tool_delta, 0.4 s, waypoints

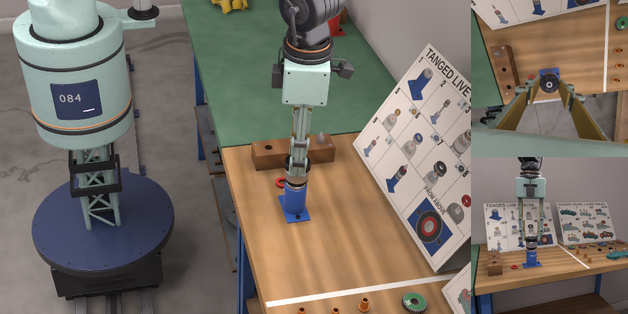R 129 792 971, 0 100 0, -9 0 -100, 53. Camera 940, 0 63 77, 100 0 0

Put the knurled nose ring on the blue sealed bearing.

R502500502500500551516
